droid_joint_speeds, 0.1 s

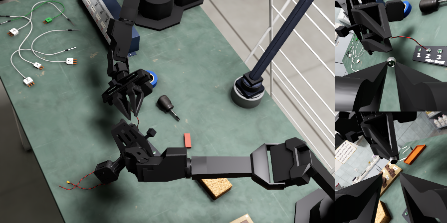R joints 40 25 112 137 52 72, 412 -26 145, 29 95 -6, 67 -25 -69, 20. L joints 33 40 61 60 74 28, 447 17 155, -29 -80 -53, -33 60 -73, 9. Camera 817 582 1227, -37 -43 -82, -84 53 10

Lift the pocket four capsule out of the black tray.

[0.01, 0.07, -0.15, 0.00, -0.07, 0.07, 0.70, 0.00, 0.07, -0.10, 0.07, 0.03, 0.05, 0.91]
